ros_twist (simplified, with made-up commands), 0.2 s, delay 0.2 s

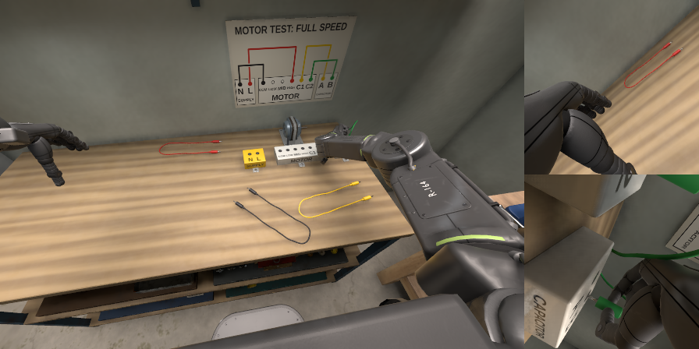R 688 -467 63, 2 -95 -32, 100 3 -1, 1, tips 15 28 90, 15 47 92, 5 38 52, -9 37 46, -18 35 42. L 458 337 286, 0 0 -100, -100 0 0, 81, tips 13 10 103, 18 -89 104, 3 -90 105, -11 -90 102, -24 -88 86. Base. Head -9 50. Camera 130 -11 571, 63 -10 -77, -15 -99 0

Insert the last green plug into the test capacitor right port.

right_twist: {linear: {x: 0.000, y: 0.000, z: 0.000}, angular: {x: 0.00, y: 0.00, z: 0.00}}
right_gripper: {position: 0.000}
right_thumb: {thumb_x: -0.001, thumb_y: 0.005, thumb_z: -0.002}
right_index: {index_x: 0.000, index_y: 0.000, index_z: 0.000}
right_middle: {middle_x: 0.000, middle_y: 0.000, middle_z: 0.000}
right_ring: {ring_x: 0.000, ring_y: 0.000, ring_z: 0.000}
right_little: {little_x: 0.003, little_y: -0.001, little_z: 0.005}
left_twist: {linear: {x: 0.000, y: 0.000, z: 0.000}, angular: {x: 0.00, y: 0.00, z: 0.00}}
left_gripper: {position: 0.081}
left_thumb: {thumb_x: 0.000, thumb_y: 0.000, thumb_z: 0.000}
left_index: {index_x: 0.000, index_y: 0.000, index_z: 0.000}
left_middle: {middle_x: 0.000, middle_y: 0.000, middle_z: 0.000}
left_ring: {ring_x: 0.000, ring_y: 0.000, ring_z: 0.000}
left_little: {little_x: 0.000, little_y: 0.000, little_z: 0.000}
cmd_vel: {linear: {x: 0.000, y: 0.000}, angular: {z: 0.00}}
head: {pan: 0.00, tilt: 0.00}
